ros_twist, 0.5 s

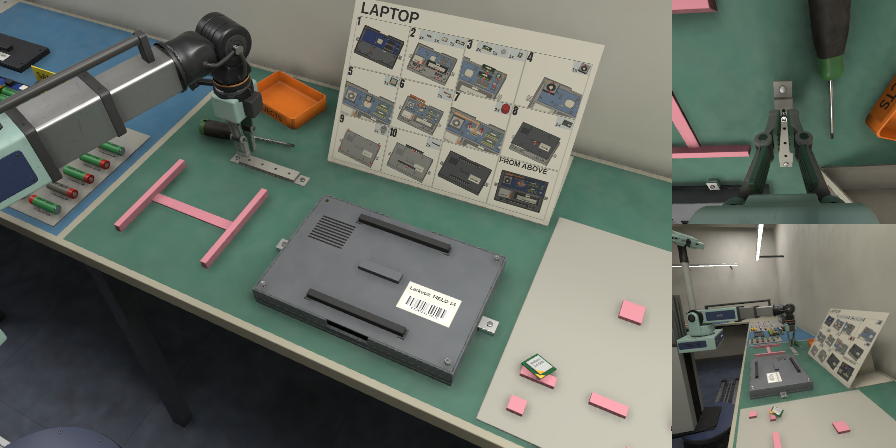R 655 -231 40, 0 0 -100, 100 -1 0, 7. Base. Camera -59 -847 820, 58 35 -74, 46 -88 -6

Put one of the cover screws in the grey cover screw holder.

twist: {linear: {x: -0.001, y: -0.001, z: -0.019}, angular: {x: 0.00, y: 0.00, z: 0.00}}
gripper: {position: 0.000}
cmd_vel: {linear: {x: 0.000, y: 0.000}, angular: {z: 0.000}}
